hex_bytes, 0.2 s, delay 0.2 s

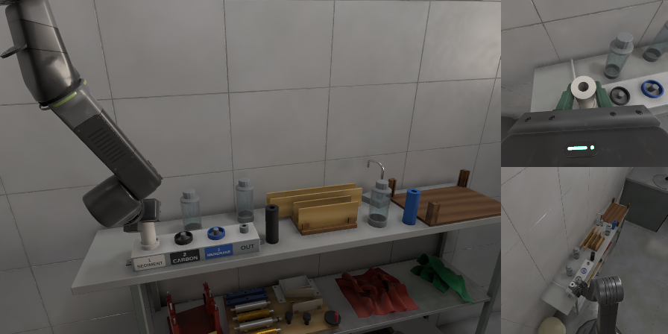R -279 375 677, -6 60 80, 100 0 8, 38. Base. Camera 500, -1 34 94, 100 3 0

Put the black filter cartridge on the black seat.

8168027EE800800800705800800800
